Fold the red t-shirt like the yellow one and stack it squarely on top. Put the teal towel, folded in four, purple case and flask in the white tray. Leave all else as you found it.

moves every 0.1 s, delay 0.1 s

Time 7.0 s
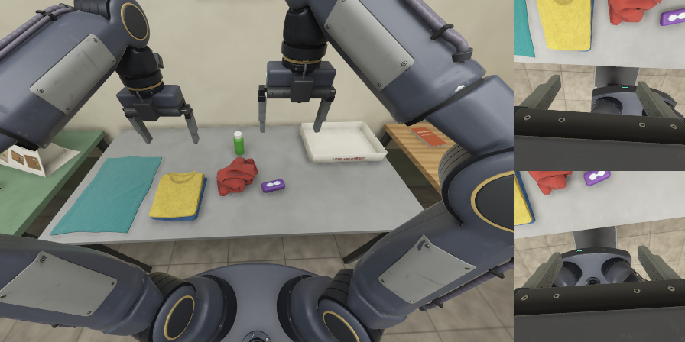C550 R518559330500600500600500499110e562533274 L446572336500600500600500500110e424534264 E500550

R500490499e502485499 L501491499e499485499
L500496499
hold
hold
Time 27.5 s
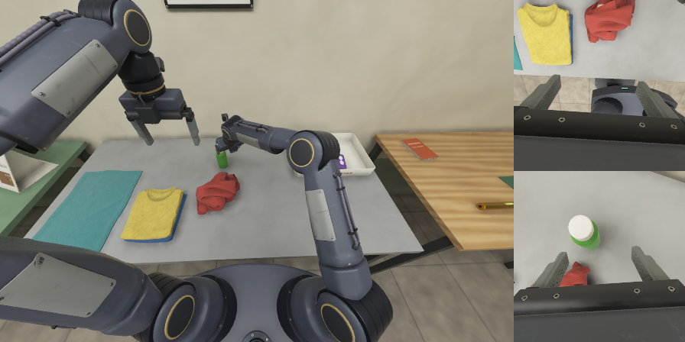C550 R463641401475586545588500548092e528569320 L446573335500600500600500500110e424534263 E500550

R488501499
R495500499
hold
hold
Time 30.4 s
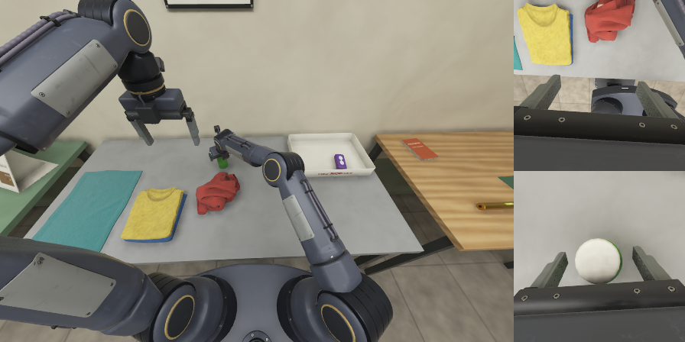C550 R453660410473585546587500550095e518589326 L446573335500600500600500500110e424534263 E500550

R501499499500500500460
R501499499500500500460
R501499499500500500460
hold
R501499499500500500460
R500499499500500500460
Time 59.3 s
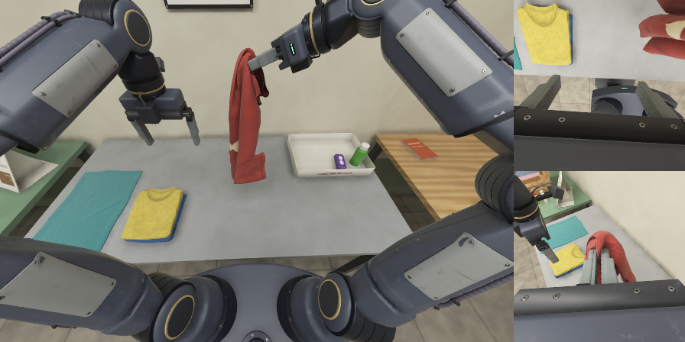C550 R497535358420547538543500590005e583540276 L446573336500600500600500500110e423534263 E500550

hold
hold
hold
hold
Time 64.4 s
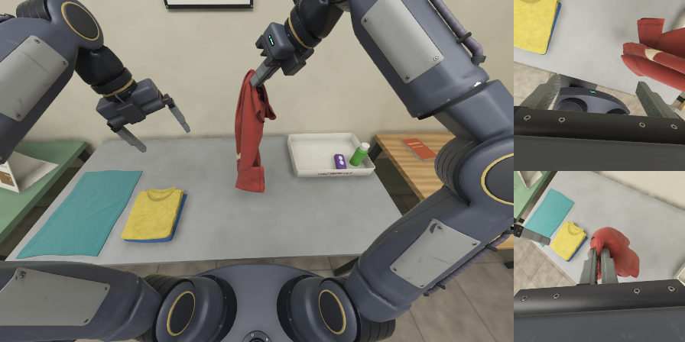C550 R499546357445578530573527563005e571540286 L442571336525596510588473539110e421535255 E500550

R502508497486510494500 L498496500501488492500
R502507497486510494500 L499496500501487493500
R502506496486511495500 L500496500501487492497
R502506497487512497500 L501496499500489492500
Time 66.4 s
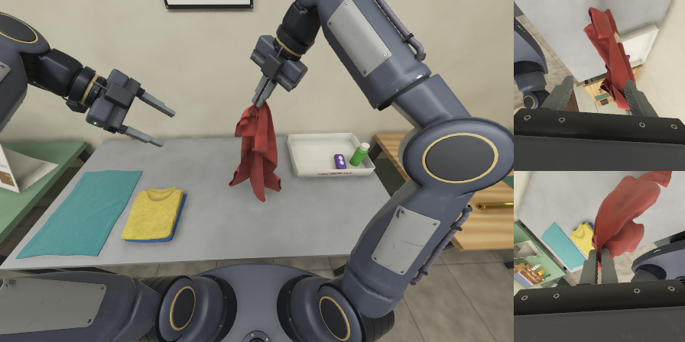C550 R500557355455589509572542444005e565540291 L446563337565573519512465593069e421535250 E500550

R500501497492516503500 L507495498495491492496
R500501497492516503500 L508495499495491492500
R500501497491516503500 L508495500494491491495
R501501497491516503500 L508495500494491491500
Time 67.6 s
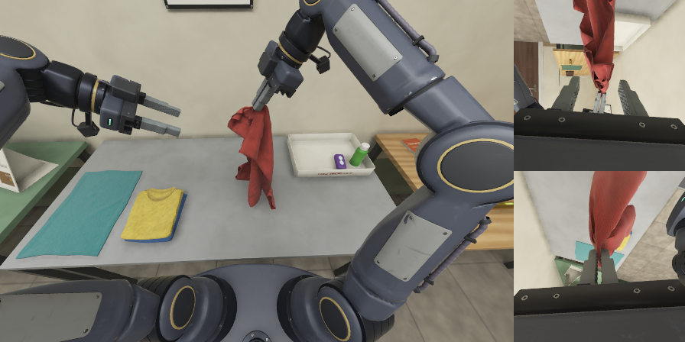C550 R499558353451587509527525407005e566539287 L454559338577557527476486596056e421535245 E500550

hold
R501499499
hold
L501499498
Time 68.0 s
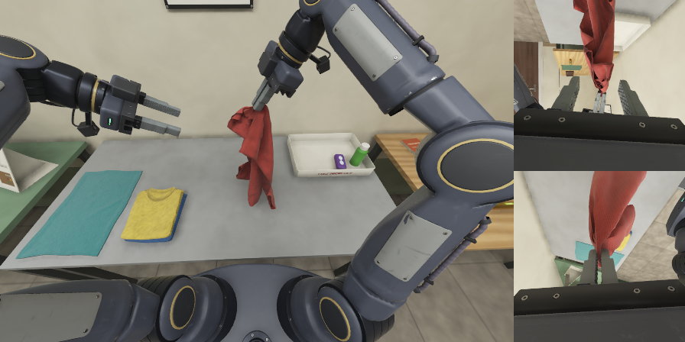C550 R499558353451587509527525407005e566539287 L454559338577557527477486596056e421535245 E500550

L501498497
hold
hold
hold
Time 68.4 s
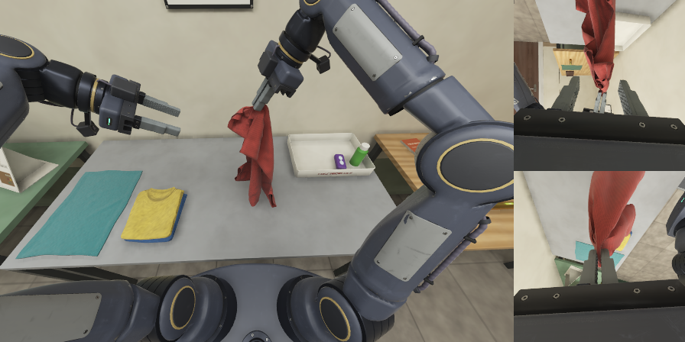C550 R499558353451587509527525407005e566539287 L454558337577557527477486596056e421535244 E500550

hold
hold
hold
hold
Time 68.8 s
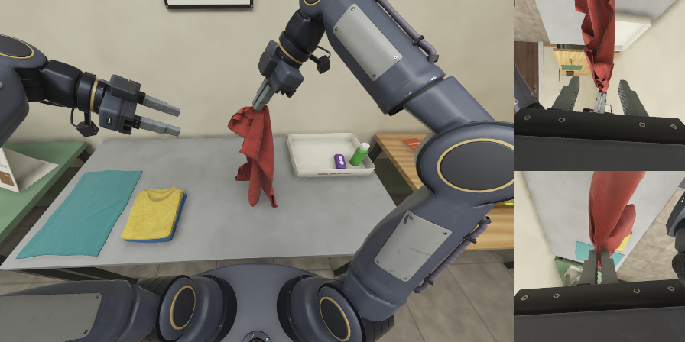C550 R499558353451587509527525407005e566539287 L454558337577557527477486596056e421535244 E500550

hold
hold
hold
hold
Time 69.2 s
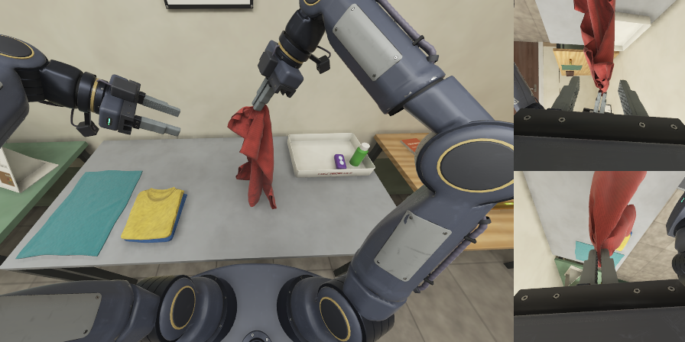C550 R499558353451587509527525407005e566539287 L454559337577557527477486596056e421535244 E500550

hold
hold
hold
hold
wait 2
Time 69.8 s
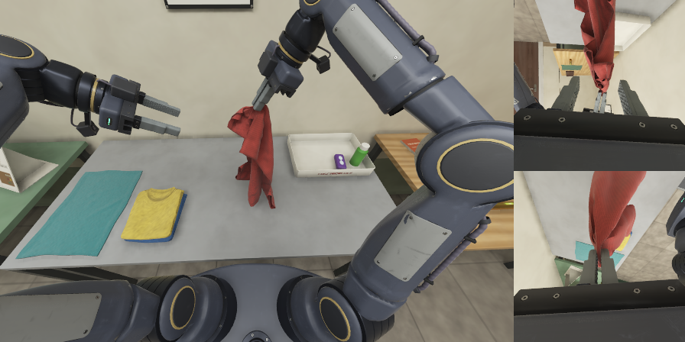C550 R499558353451587509527525407005e566539287 L454559337577557527477486596056e421535244 E500550

hold
hold
hold
hold
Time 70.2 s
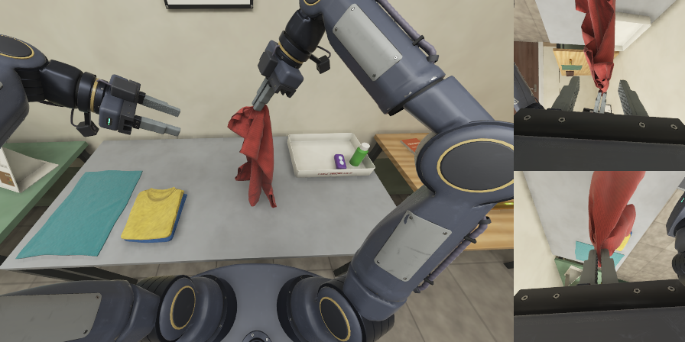C550 R499558353451587509527525407005e566539287 L454559337577557527477486596056e421535244 E500550

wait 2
L502501501500501499500
L505502503500502498497
L508503506499505497500
L512504509498508495500
L515506513497510493496
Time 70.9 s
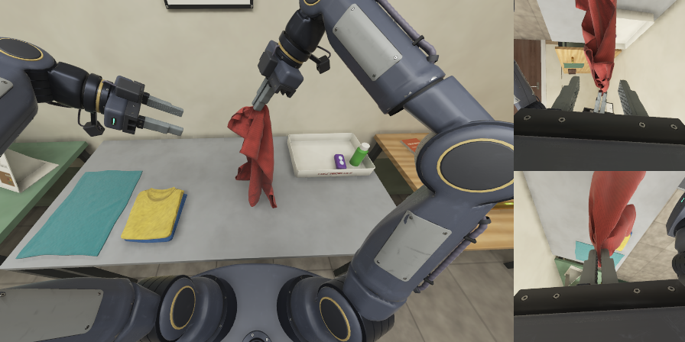C550 R499558353451587509527525407005e566539287 L456560339580555522481488597053e421535251 E500550

L517507516496511491495
L517508516496512491500
L518508516497512491500
L518507515497512491500
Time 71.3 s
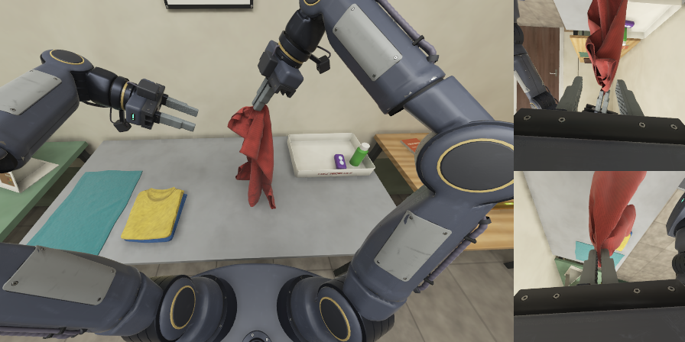C550 R499558353451587509527525407005e566539287 L463563346589545505497495600048e421536267 E500550

L517507514497512492497
L515507514497511493500
L513505512497509493500
L509503507498506495500
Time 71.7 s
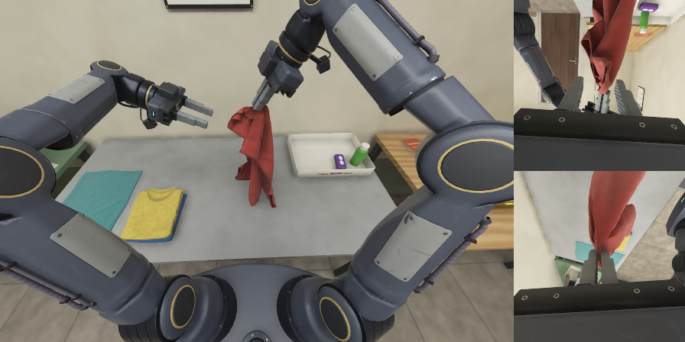C550 R499558353451587509527525407005e566539287 L470566353593535488513499599045e422540283 E500550

L505502503499503497500
L503500500
hold
hold
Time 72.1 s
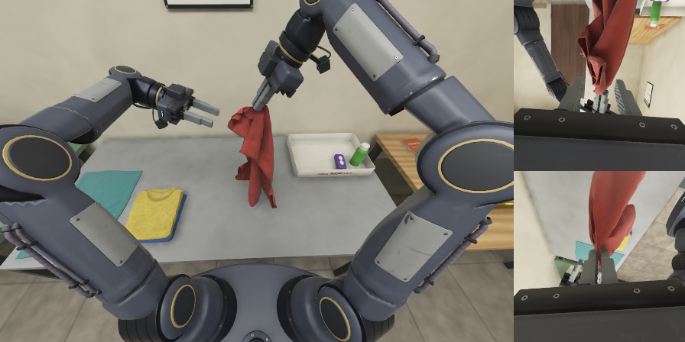C550 R499558353451587509527525407005e566539287 L472567355594531484517500599045e422542286 E500550

hold
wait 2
L503500499500501500500
L506502498
L511504496
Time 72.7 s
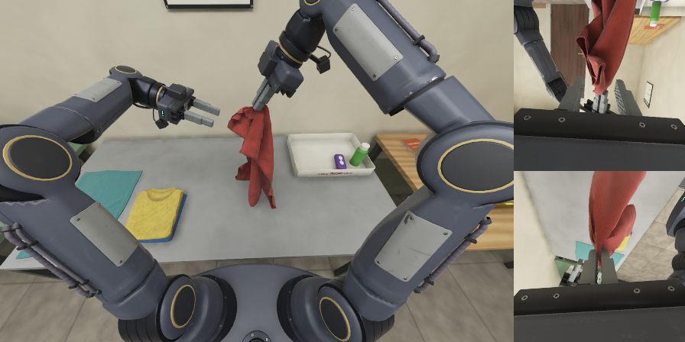C550 R499558353451587509527525407005e566539287 L473567355594531483518500598045e422542287 E500550

L515505495
L519505495
L520506494
L519506494
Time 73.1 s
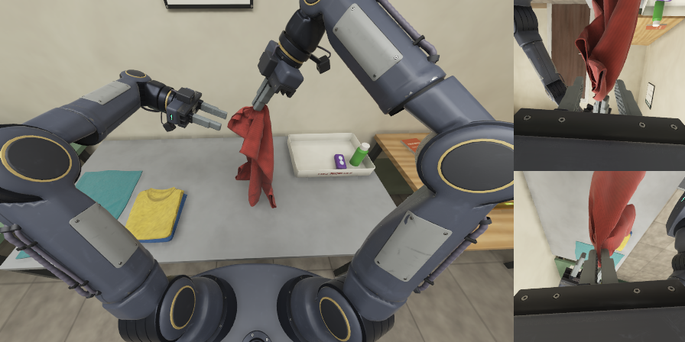C550 R499558353451587509527525407005e566539287 L479570353594531483518500598045e423541285 E500550

L517506495
L513504496
L509502497
hold
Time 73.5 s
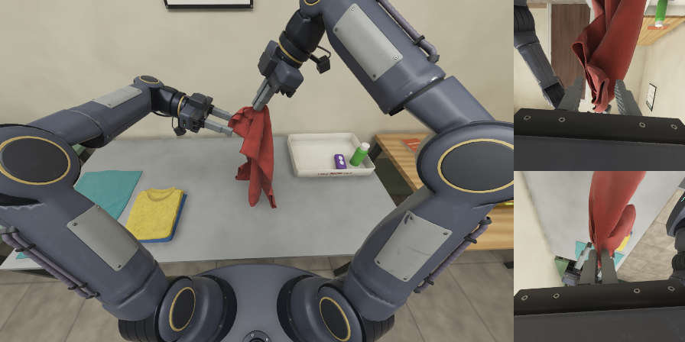C550 R499558353451587509527525407005e566539287 L485572352594531483518500598045e424540285 E500550

hold
hold
hold
L500500499500500500488
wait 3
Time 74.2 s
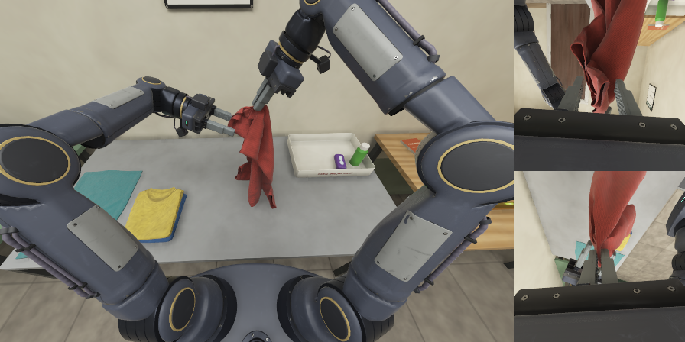C550 R499558353451587509527525407005e566539287 L486572352594531483518500598045e424540285 E500550

L501499498
hold
hold
L500499499500500500489
hold
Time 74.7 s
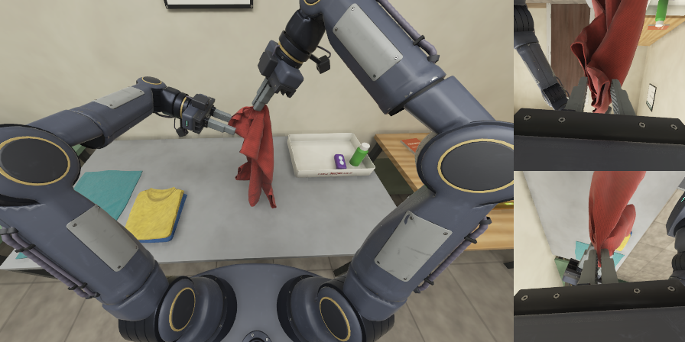C550 R499558353451587509527525407005e566539287 L486572351594531483518500598027e424540285 E500550

hold
L500500499500500500489
hold
hold
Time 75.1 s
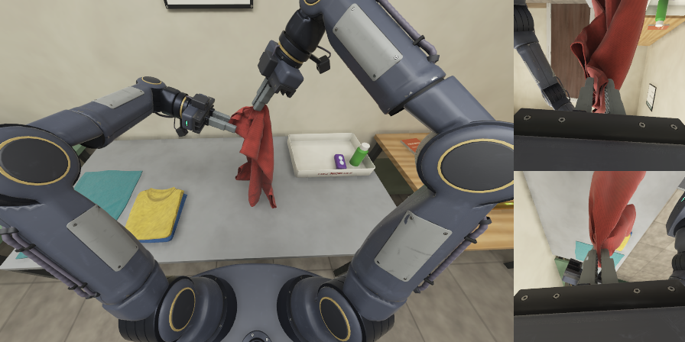C550 R499558353451587509527525407005e566539287 L486572352594531483518500598011e424540285 E500550

L501499498
L501499498501500500495
L501499499501500500495
hold
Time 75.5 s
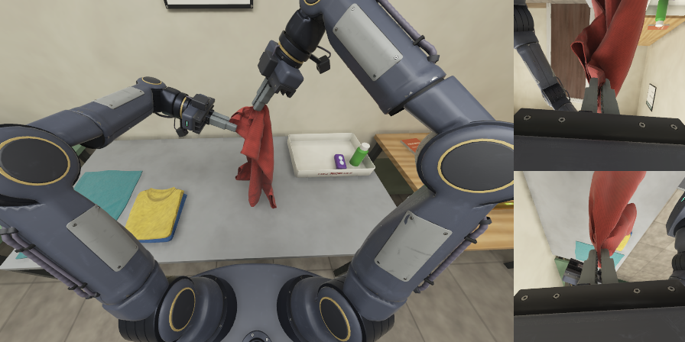C550 R499558353451587509527525407005e566539287 L486572351594531483518500598003e424540284 E500550

hold
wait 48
R500500499500500501508
L500499498
R501499498500500500510
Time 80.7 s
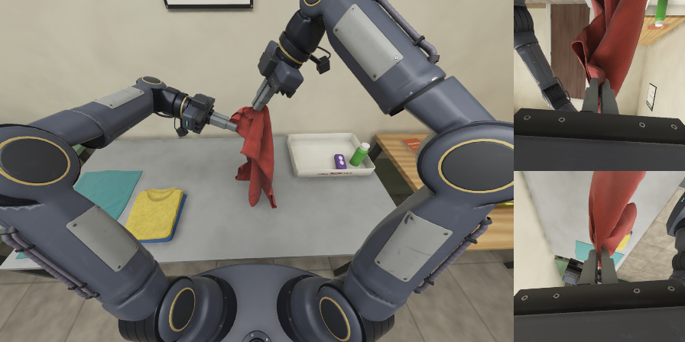C550 R499558353450586509527525407005e566539287 L486572352594531483518500598003e424540284 E500550

R501498498500500500508 L499499498
R501497499500500500521 L498498499
R502497499 L498498499
R502496498500500500526 L498497498
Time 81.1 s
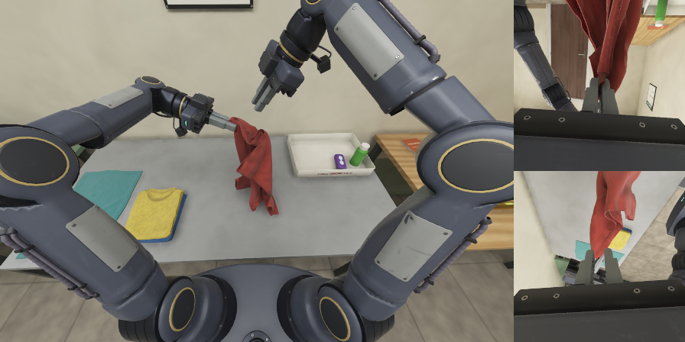C550 R500558353451587509527525407013e566539287 L485572351594531483518500598003e424540284 E500550

R503495498 L497495498
R505494498499501502531 L496493498500500502500
R510493498498503505500 L495491498500499506500
R519491496496504509503 L494486497501497510500
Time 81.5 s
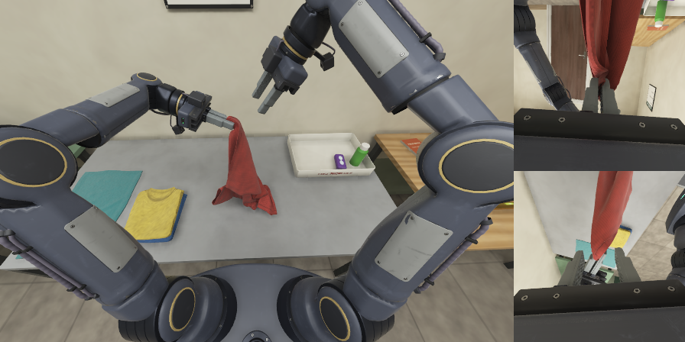C550 R502555353448585508525524406046e568539286 L483570351592535484517500598003e424539283 E500550

R531488495495505512500 L493478495502496512500
R538488494494505513500 L493473495502496513500
R540489494494506513500 L493472496502496514500
R533493494494505512503 L495475496502497512500
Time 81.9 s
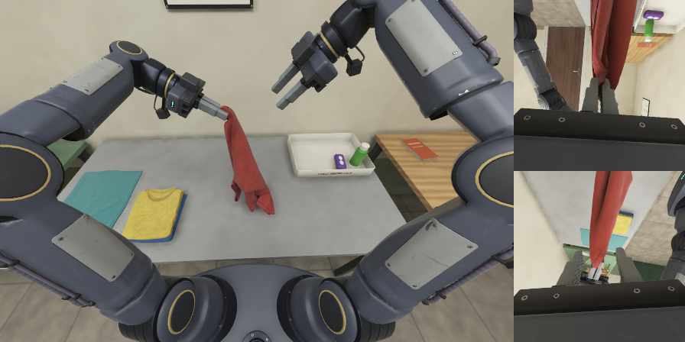C550 R516551351434575507513520403047e576538278 L480560350585552490512500599003e425537278 E500550

R524497494495504510500 L496479496501497509500
R516503494495502508500 L498483497501498507500
R514509493495502508500 L500484497501499506500
R513516493495502507500 L501485497500499505500
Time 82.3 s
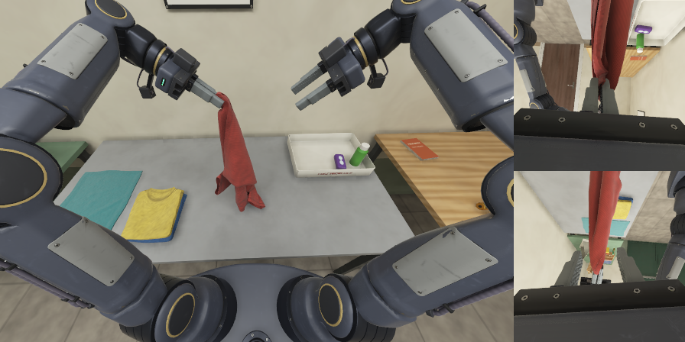C550 R524552349425566505506514401050e580538272 L479552349579562493508500600003e427536277 E500550

R513522493496502507500 L502485496500499505500
R511528492496501507503 L502486496500499505500
R510534492495501507500 L503487497501499505500
R509538492495501507504 L503488497501498505500
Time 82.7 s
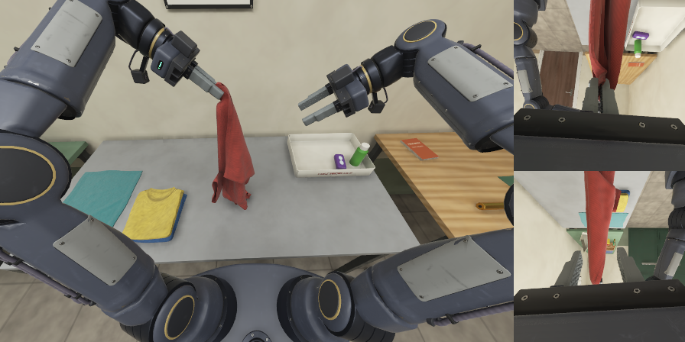C550 R529564346418557502503508400053e582537267 L480546348574567495507500600003e429536279 E500550

R507542492495502507500 L505490497501498505500
R504543491496502507500 L505492497500499505500
R502541492496501506500 L506494498500499505500
R501533494497501504500 L505496499
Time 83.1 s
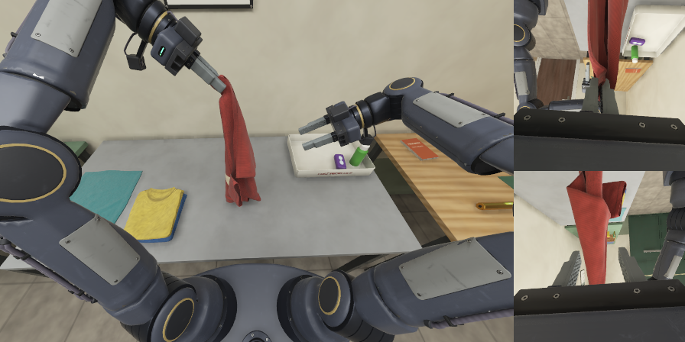C550 R531582343413549501500502400054e583538266 L482543348568573497504500600003e432536281 E500550

R501522496498501502500 L503497498500500502500
R500512497499500501500 L501499498
hold
L500499499
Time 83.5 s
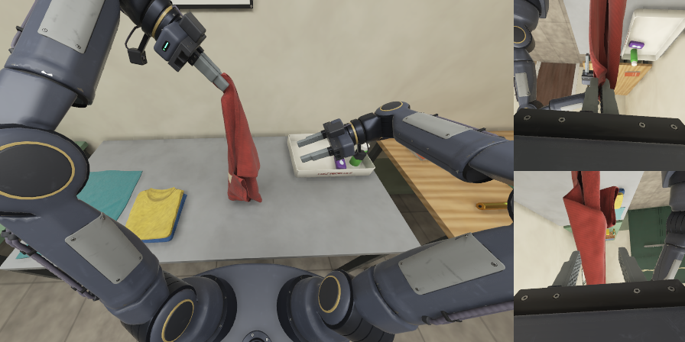C550 R532588342411546500499500400054e584538267 L483543347567574497504501600003e433536281 E500550

hold
R499499498
hold
hold
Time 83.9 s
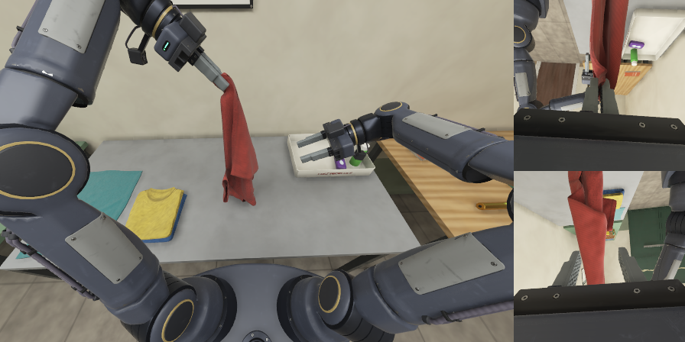C550 R531588342411546500499500400054e584538267 L483542347567574497505501600003e433536281 E500550

R500499499 L499499499
hold
hold
hold
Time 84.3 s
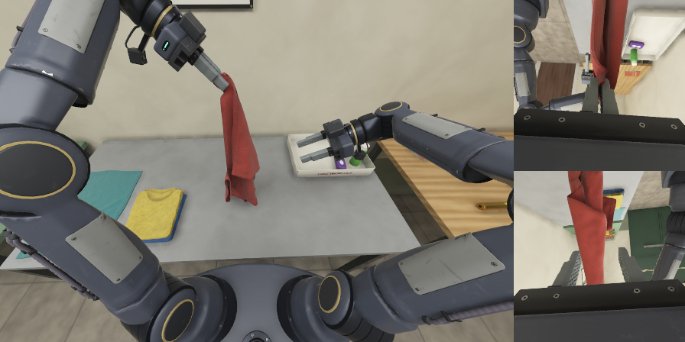C550 R531588342411546500499500400054e584538267 L483542347567574497505501600003e433536282 E500550

hold
hold
hold
hold
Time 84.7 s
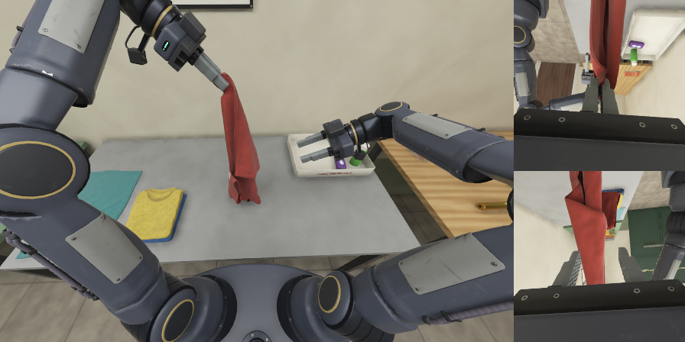C550 R531588342411546500499500400054e584538267 L483542347567574497505501600003e433536282 E500550

hold
hold
hold
hold
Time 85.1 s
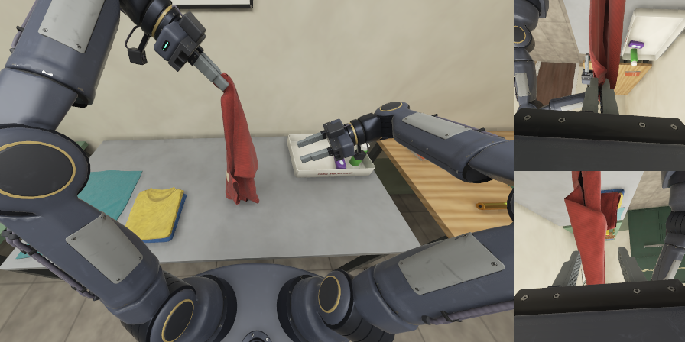C550 R531588342411546500499500400054e584538267 L483542347567574497505501600003e433536282 E500550

hold
hold
hold
hold
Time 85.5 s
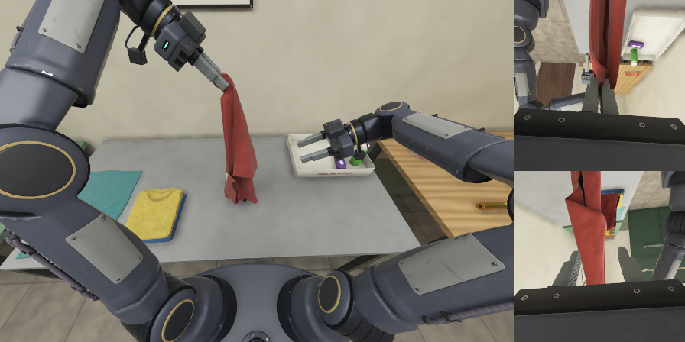C550 R531588342411546500499500400054e584538267 L483542347567574497505501600003e433536282 E500550

hold
hold
hold
hold
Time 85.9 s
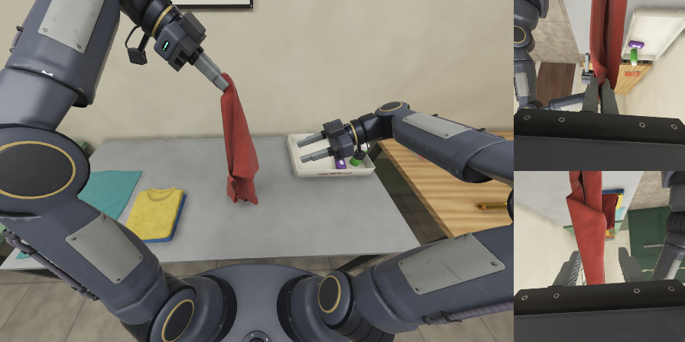C550 R531588342411546500499500400054e584538267 L483542347567574497505501600003e433536282 E500550

hold
hold
hold
hold
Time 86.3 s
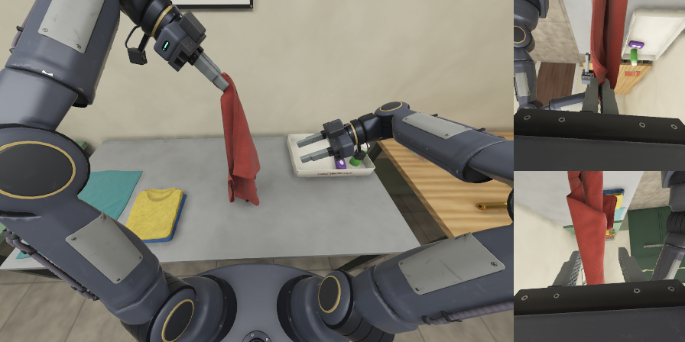C550 R531588342411546500499500400054e584538267 L483542347567574497505501600003e433536282 E500550

hold
hold
hold
hold
hold
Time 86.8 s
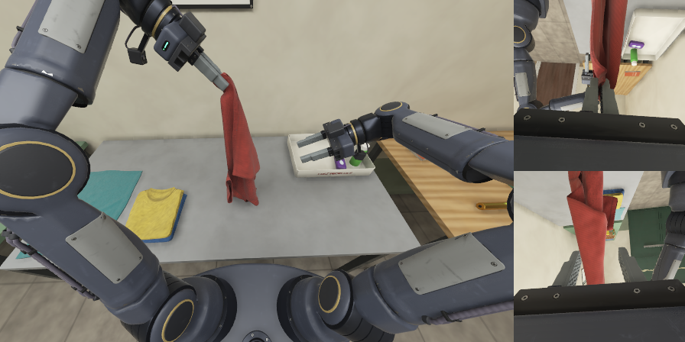C550 R531588342411546500499500400054e584538267 L483542347567574497505501600003e433536282 E500550

hold
hold
hold
hold
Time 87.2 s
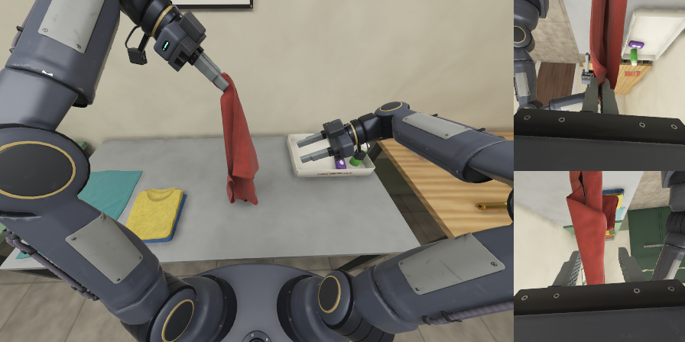C550 R531588342411546500499500400054e584538267 L483542347567574497505501600003e433536282 E500550

hold
hold
hold
hold
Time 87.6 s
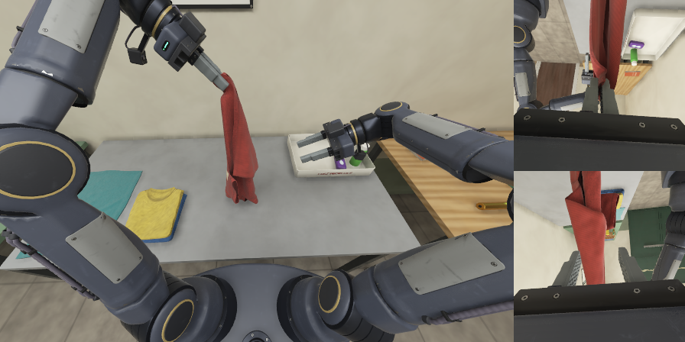C550 R531588342411546500499500400054e584538267 L483542347567574497505501600003e433536282 E500550

hold
hold
hold
hold
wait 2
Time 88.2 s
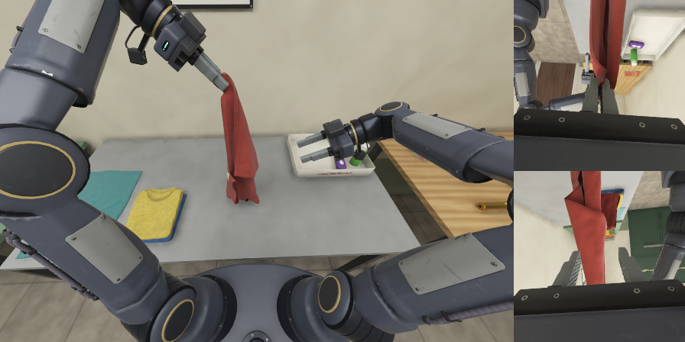C550 R531588342411546500499500400054e584538267 L483542347567574497505501600003e433536282 E500550

hold
hold
hold
hold
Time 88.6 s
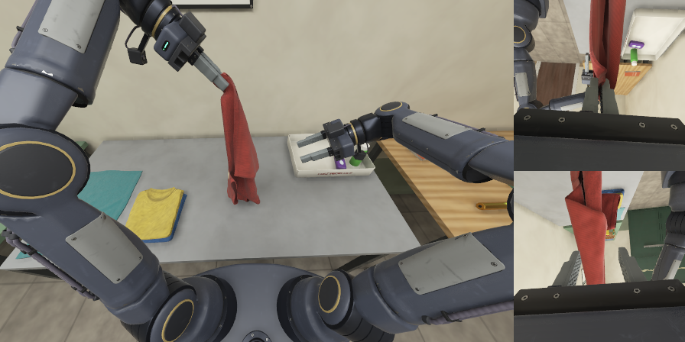C550 R531588342411546500499500400054e584538267 L483542347567574497505501600003e433536282 E500550

hold
hold
hold
hold
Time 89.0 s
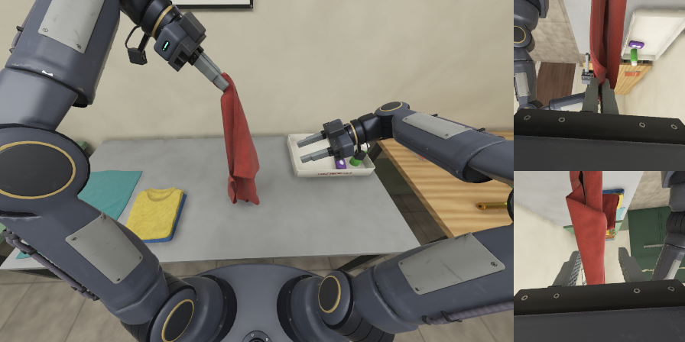C550 R531588342411546500499500400054e584538267 L483542347567574497505501600003e433536282 E500550

hold
hold
hold
hold
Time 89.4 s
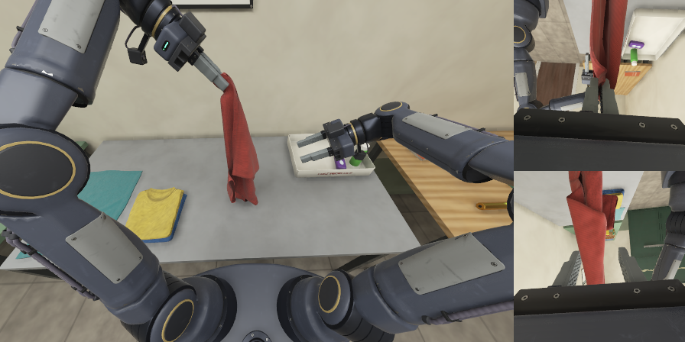C550 R531588342411546500499500400054e584538267 L483542347567574497505501600003e433536282 E500550

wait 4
R500500499502500499500 L500500499500499500500
R500500498503499498500 L500500501500498500500
R500501497506498496500 L502499503501496500500
R500502498509498493500 L503499505501495500500
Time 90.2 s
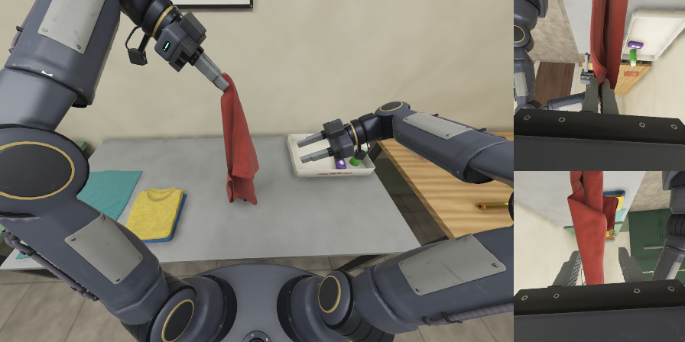C550 R532588342412548501500503400054e584538266 L483542348567574498502501600003e433536281 E500550

R500503497511497491500 L505499506500494500500
R500503497513496490500 L505499508500492500500
R501504498513496490500 L506499509501492500500
R501504498513496490500 L506499508501492499500
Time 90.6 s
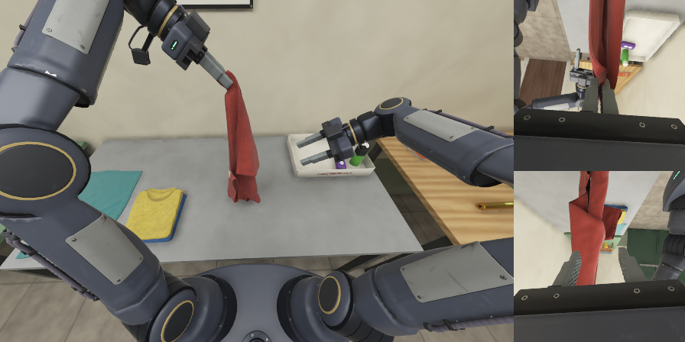C550 R532590341419558506506519402054e582536261 L485542352567574505492500600003e434536281 E500550

R500504498514496490500 L506500508500492499500
R500503499514496490500 L505499508500492499500
R500503499514496490500 L506499508501492500500
R500503500513497490500 L506499508501492500500
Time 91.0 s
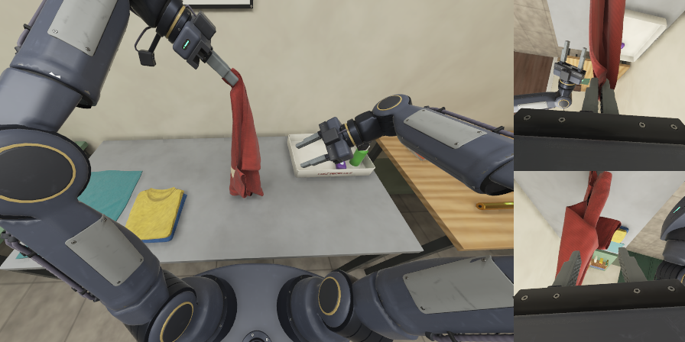C550 R532592341428568514516536408054e580535256 L488542356567574513481500598003e435536280 E500550

R500503500513496490500 L506499508500491500500
R500503500513496490500 L506499508500492499500
R500503500514496490500 L506499508501492499500
R499502500514496489500 L506499508501492500500
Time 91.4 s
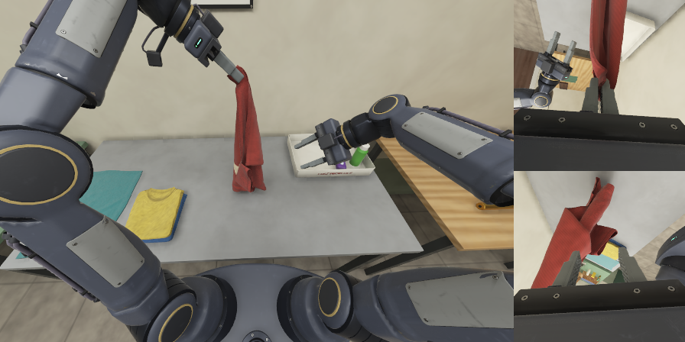C550 R532593342437574524527550418054e578535251 L491542360565573521470500595003e436535280 E500550

R499502500514497490500 L506499507501492500500
R500502501513497490500 L506500507500492500500
R500502501513496490500 L507499507500492499500
R499502501513496490500 L507498507501492499500
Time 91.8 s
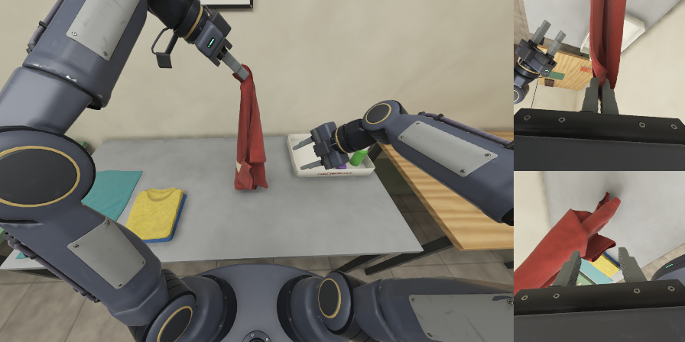C550 R532595343447577536540560431054e577534245 L494542363562573528459500591003e438535280 E500550

R499503501512496488500 L506499507501492500500
R499502500510496486500 L506499507501493499500
R499503501508496485500 L506499508501493499500
R498503501508496485500 L507500507501493499500
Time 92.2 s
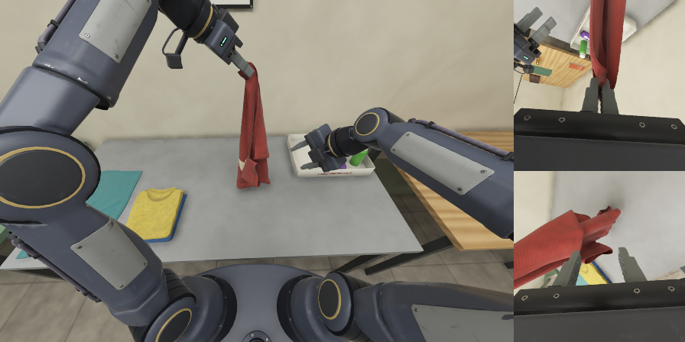C550 R532596343458579545555562443054e577535243 L496542367559572535449499586003e440535280 E500550

R497503502508496485500 L508499506501493499500
R496502502508496486500 L507499506501493499500
R495502503508496486500 L507499507501493499500
R495502502508496485500 L507500507501493499500
